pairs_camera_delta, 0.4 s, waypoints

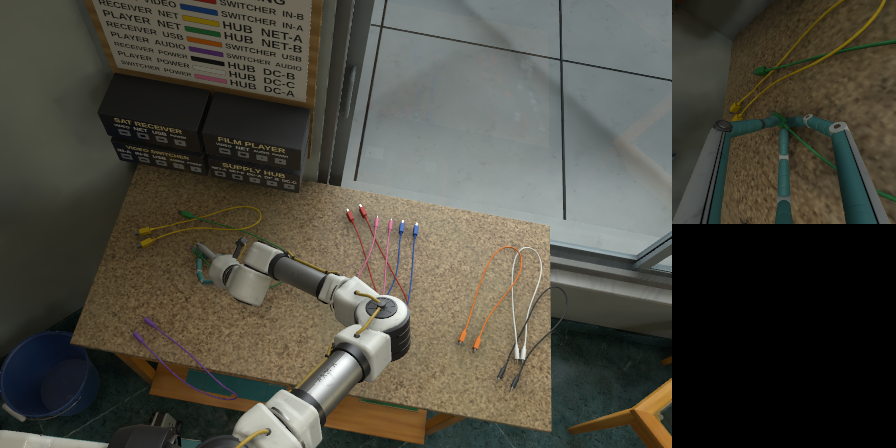R -354 87 1493, -56 -18 81, 42 78 46, 12, tips 0 -15 200, 10 5 199, -10 5 199. Base. Camera 1419, 8 -44 -89

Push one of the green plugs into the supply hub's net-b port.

position x=+0 y=+0 z=+0 rotation rx=+0.0 ry=+0.4 rz=+0.7 grip=-12 thumb thumb_x=+0 thumb_y=+1 thumb_z=-1 index index_x=-10 index_y=-4 index_z=+0 middle middle_x=+9 middle_y=-4 middle_z=+0 | base forward=+0 left=+0 turn_left=+0.0
